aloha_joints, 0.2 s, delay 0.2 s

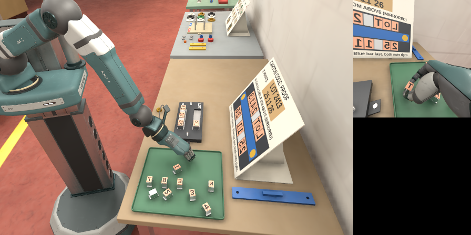R joints -61 57 99 -20 38, 336 573 32, -22 36 -90, 85 53 1, 10, tips 15 29 124, 15 66 125, 7 44 71. Torso joints 765. Base. Camera 885 461 671, -77 11 -63, 18 98 -5
[-1.070, 0.997, 1.720, -0.344, 0.659, 0.11, 0.015, 0.029, 0.124, 0.015, 0.066, 0.125, 0.007, 0.044, 0.071, 0.765, 0.000, 0.000, 0.000]

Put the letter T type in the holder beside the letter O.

[-1.085, 0.994, 1.628, -0.150, 0.291, 0.08, 0.015, 0.030, 0.124, 0.015, 0.064, 0.125, 0.007, 0.043, 0.071, 0.765, 0.000, 0.000, 0.000]
